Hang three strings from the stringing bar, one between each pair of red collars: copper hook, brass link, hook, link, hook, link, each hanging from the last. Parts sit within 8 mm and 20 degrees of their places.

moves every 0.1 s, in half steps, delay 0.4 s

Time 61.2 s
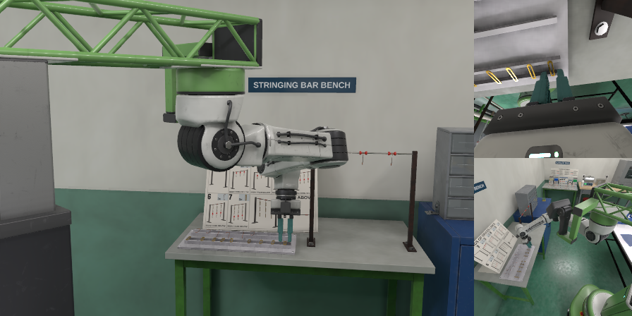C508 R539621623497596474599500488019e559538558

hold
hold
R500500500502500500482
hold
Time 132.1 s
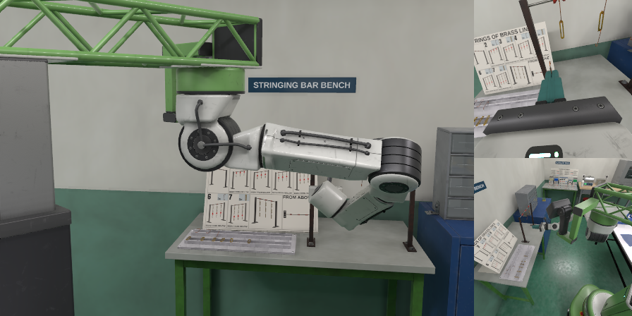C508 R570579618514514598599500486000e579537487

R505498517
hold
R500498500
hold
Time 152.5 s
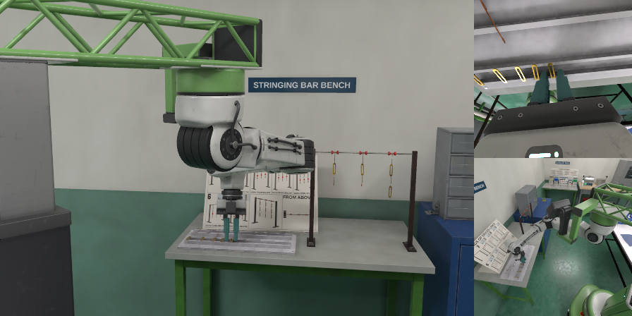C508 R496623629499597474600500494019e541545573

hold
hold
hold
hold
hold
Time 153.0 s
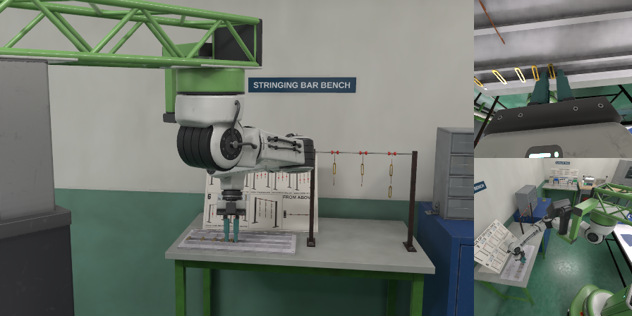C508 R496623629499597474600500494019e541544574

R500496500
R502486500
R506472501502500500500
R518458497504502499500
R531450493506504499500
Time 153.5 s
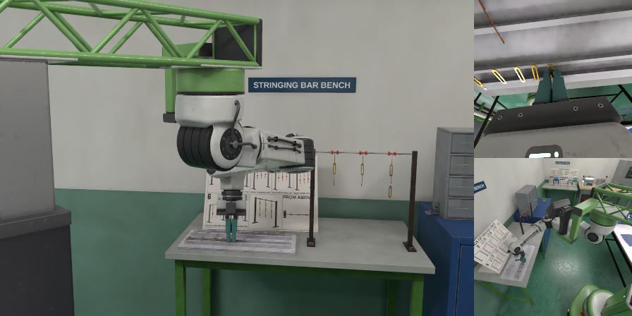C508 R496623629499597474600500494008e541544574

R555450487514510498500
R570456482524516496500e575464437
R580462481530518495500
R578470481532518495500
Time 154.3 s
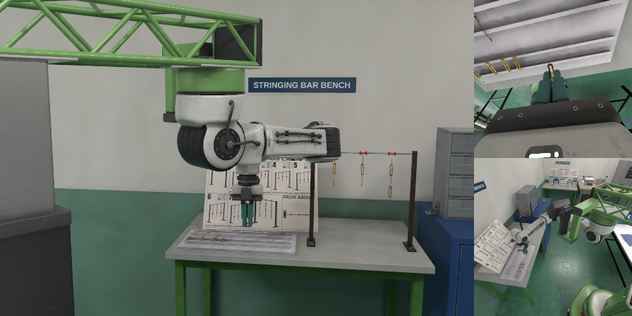C508 R511609626500600491599499483008e557534560

R569484491534512486500
R569484491534510486500e530506424
R570484492536508486500e527514418
R572482492536506486500
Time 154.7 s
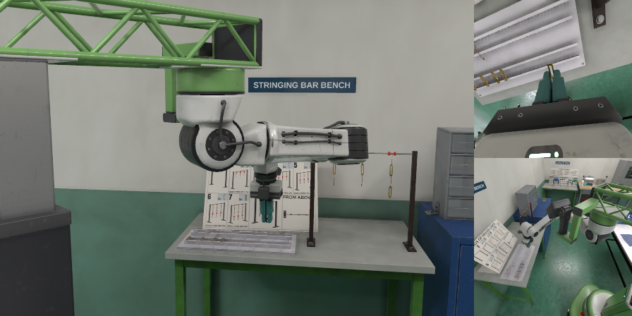C508 R527604622506599514595499470008e569534542

R570484494536502486500
R570484496536498486500
R570484496536496486500
R573484498536494486500
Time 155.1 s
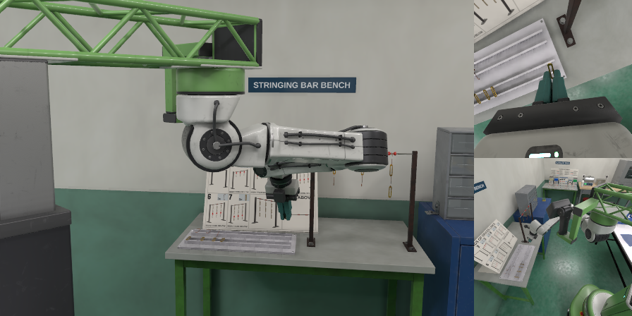C508 R542600620518591538593498462008e576535526

R573484500536490486500
R573484502537488488500
R576484506537486490500
R577484510535484490500
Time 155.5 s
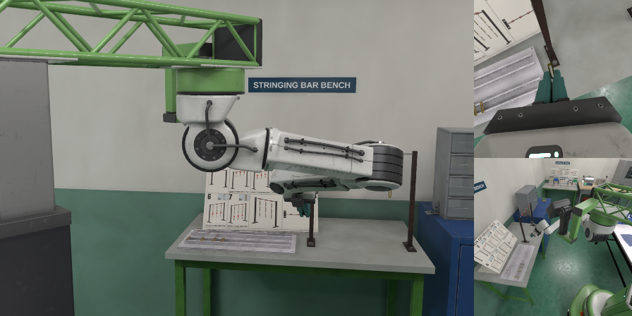C508 R557597619526576560592498462008e578543508

R582484515535482490500
R584482520535482492500
R586484528532482495500
R583484539528486497500
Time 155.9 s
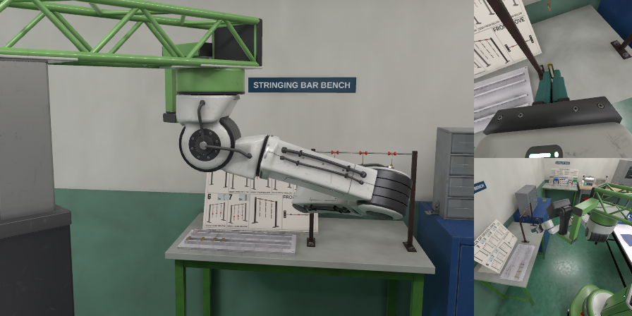C508 R572594620526556579595499469008e576554491

R568488545518492499500
R552490546508496499500
R531492541
R518496534
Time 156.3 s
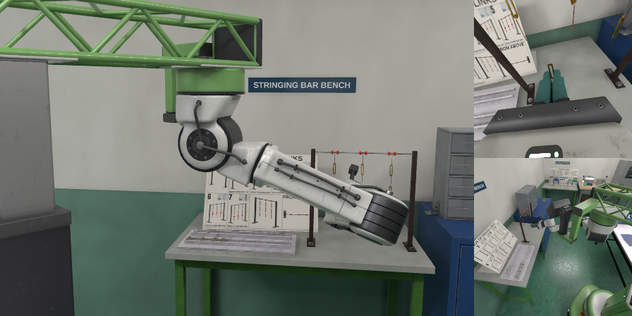C508 R590591624517534593598499482008e571564486

R507498519
hold
hold
hold
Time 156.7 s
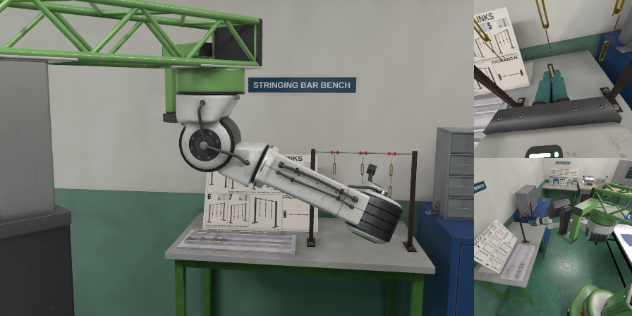C508 R601589633513526596599500486008e572565496

hold
R502496514
R504492526500502500500
R502488524
R502482514
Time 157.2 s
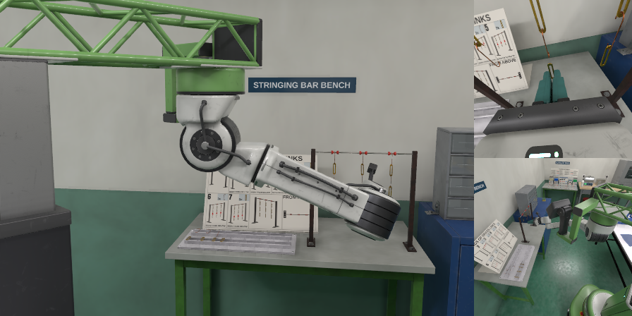C508 R602589636514526596599500486008e572565498

R501478506
R500478500
R499486494
R499492492
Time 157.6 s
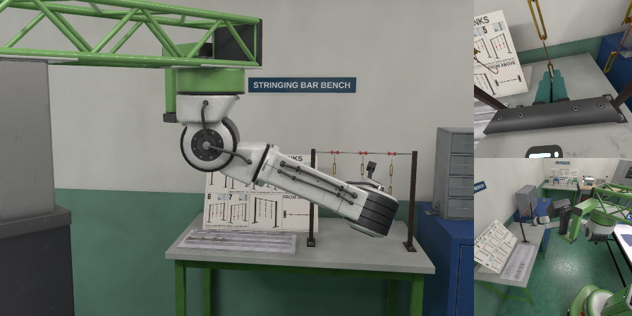C508 R603587639514526596599500485008e572564502

R496496490
R498500490
R501506492
R499510496
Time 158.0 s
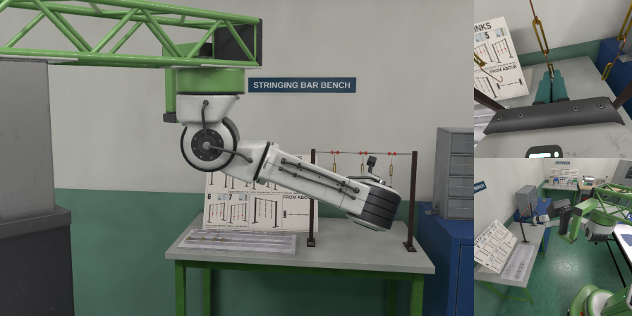C508 R603583640515526595599500485008e574561502

R500510498
R500508500
hold
hold
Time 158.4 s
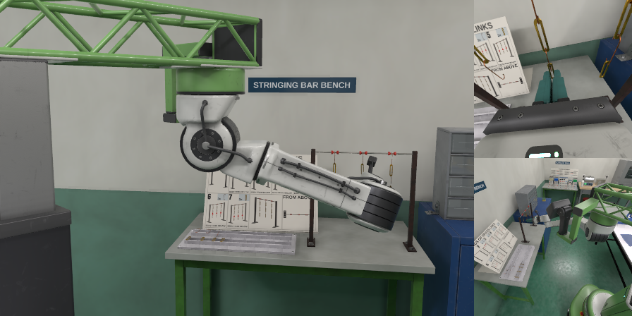C508 R603584638514526596599500485008e574561500

hold
R500500500500500500511
hold
hold
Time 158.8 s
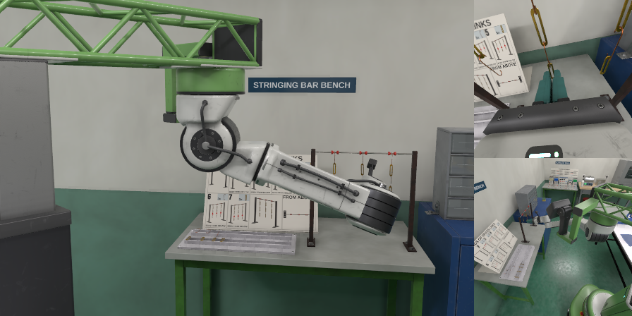C508 R603585638514526596599500485008e573563500

hold
hold
hold
R496498490
R492496477
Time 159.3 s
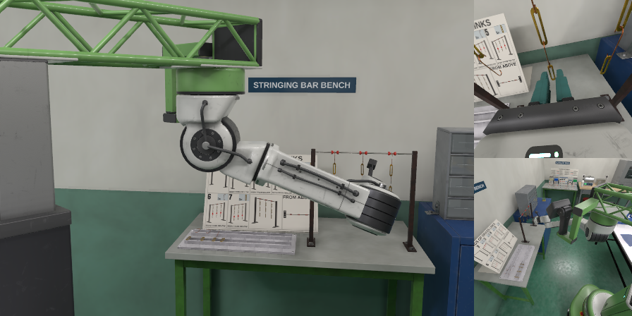C508 R603586638514526596599500485019e573563500

R482498463498500500500
R467500451496502501500
R449504448488508502500e499492443
R429508451479514506500e505476455
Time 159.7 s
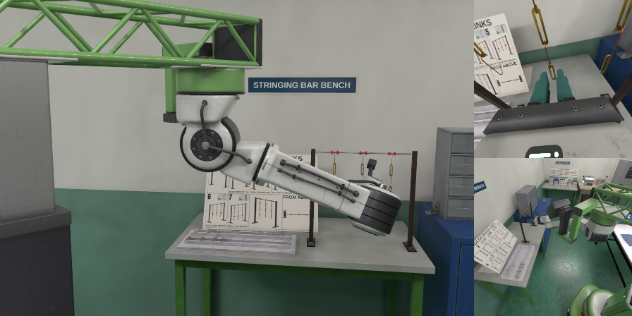C508 R602585636515526595599500485019e573563500

R416512459473516507500
R414514468469518509500
R415516478467520511500
R416514485465520512500
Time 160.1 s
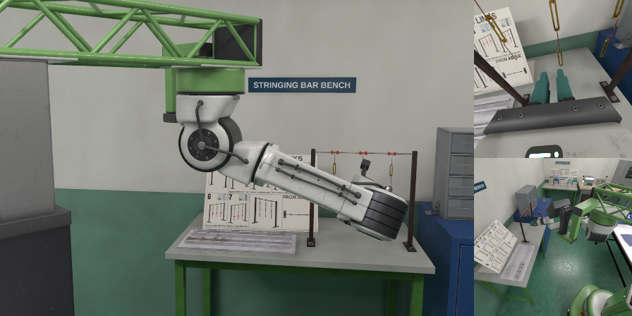C508 R594586627518532593598500481019e573562489

R419514491465518512500
R420514495466516514500
R422516497464514516500
R423514499464512516500
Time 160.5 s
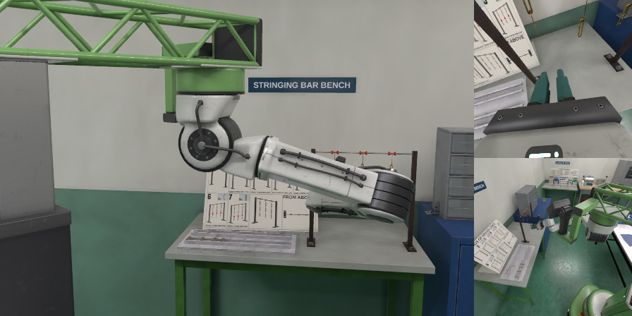C508 R576589620527552581595501468019e576553488

R423514503464510516500
R423514503464506518500
R424514505464502518500
R424514505464500518500
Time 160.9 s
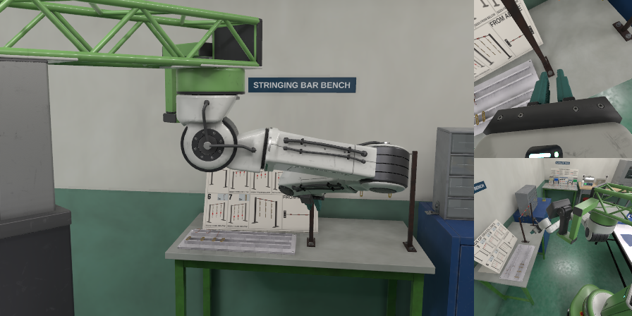C508 R560592619528573562590502457019e579541503

R424514507464498518500
R424516508464494516500
R422516509464490516500
R422518509466488516500
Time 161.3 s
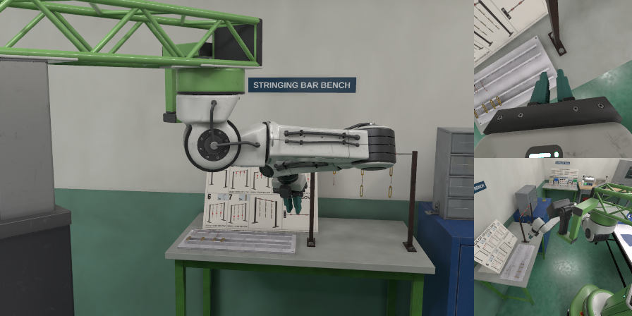C508 R544595620520589541589502454019e577533521

R423518511466488516500
R419520511466486514500
R415524512467484511500
R413528512467482510500
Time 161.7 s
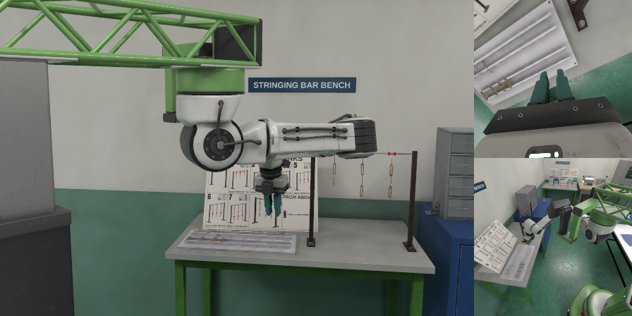C508 R528599622507598517591501458019e571529539

R411534515469482509500
R410538517473484507500
R419540515480488503500e422526566
R436540515490494502500e440522544
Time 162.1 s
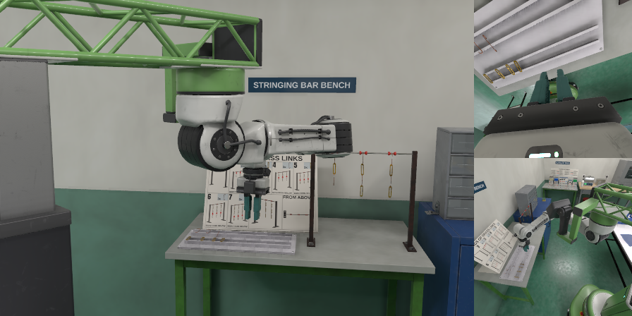C508 R510604624497600493595501467019e561531556

R456538513e462522525
R473534510e476520514
R487522508
hold
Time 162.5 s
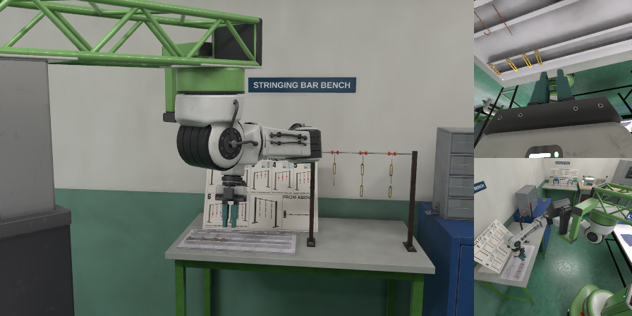C508 R493612628495597475597500477019e545537572

hold
hold
R500508500
R500514502
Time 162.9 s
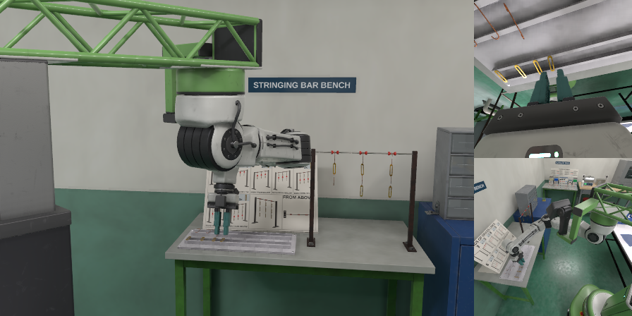C508 R488618630494597475597500478019e538541576

R500516502
R502514500500502500500
R500514500
R500510500
R500508500
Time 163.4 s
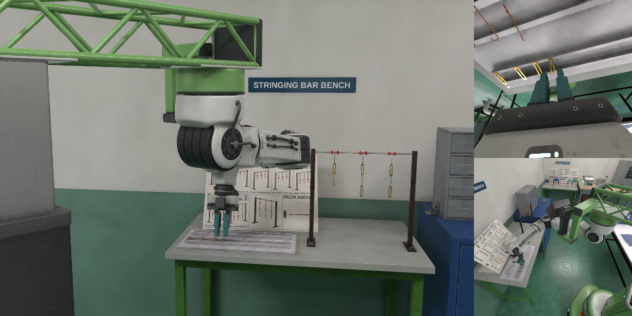C508 R488620630494597475597500478019e538542576

R500506500
hold
hold
R500498500500500500482
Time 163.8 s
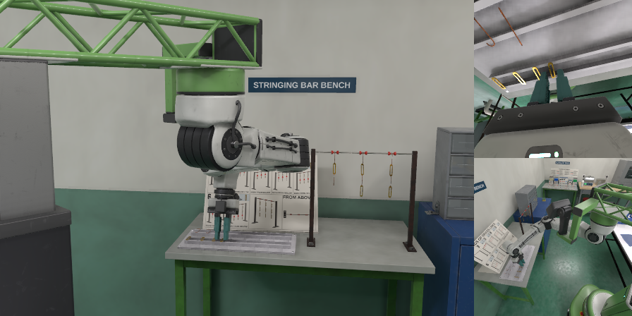C508 R488623630494597475597500477019e537544576

hold
hold
hold
hold
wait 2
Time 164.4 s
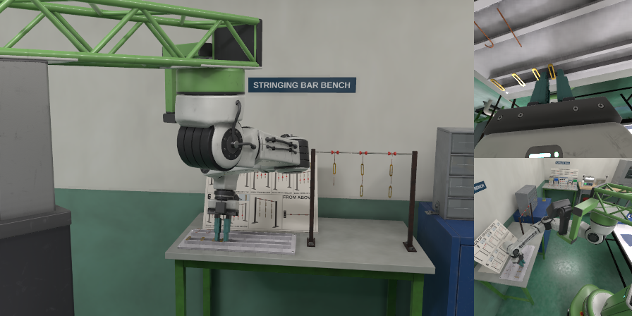C508 R488623630494597475597500477019e537545576

hold
R500498500
R502486500
R506472499
R515458495504502499500
R529452491508504499500e539464479
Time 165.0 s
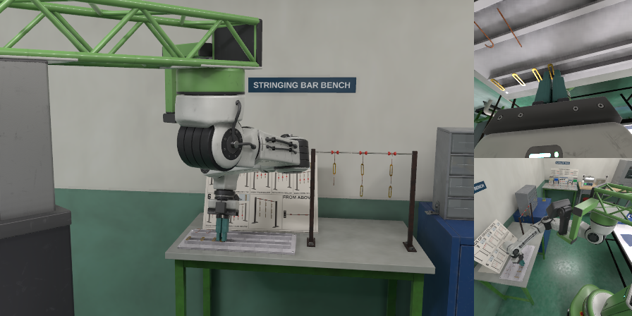C508 R488623630494597475597500477008e537545576

R547450488516508497500
R560456484523514494500
R568464483529518491500
R570470484531518491500
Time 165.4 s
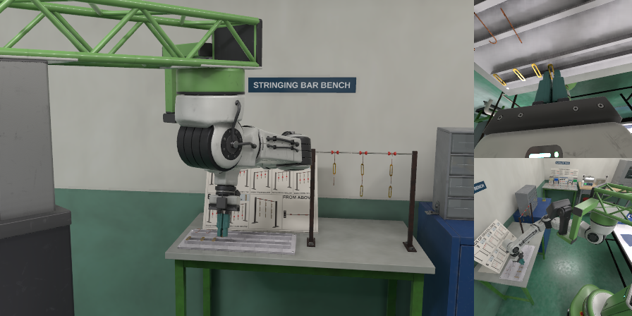C508 R489618630494597476597500476008e540542575

R568474485533516489500
R567478487533514489500
R563480490532512487500e546486436
R563482490532512485500e542490434
